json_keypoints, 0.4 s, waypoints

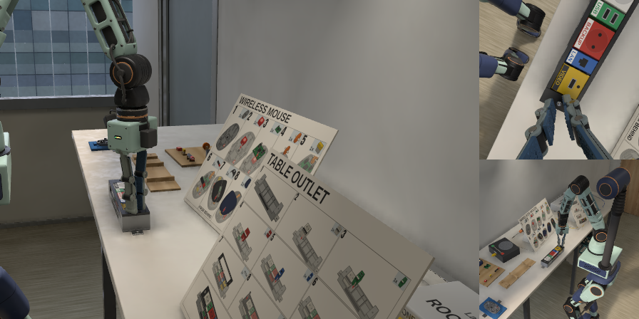R 347 -33 64, 1 -1 -100, 75 66 0, 15. Base. Camera 142 -1212 502, 34 90 -27, 94 -34 3
{"arm": {"points": [345.8, -31.9, 183.9, 334.1, -44.6, 63.9, 360.1, -21.6, 63.9]}, "base": [0.0, 0.0, 0.000]}

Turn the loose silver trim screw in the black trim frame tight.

{"arm": {"points": [346.0, -32.0, 184.0, 348.0, -49.8, 64.1, 346.0, -15.1, 63.9]}, "base": [0.1, 0.0, 0.000]}
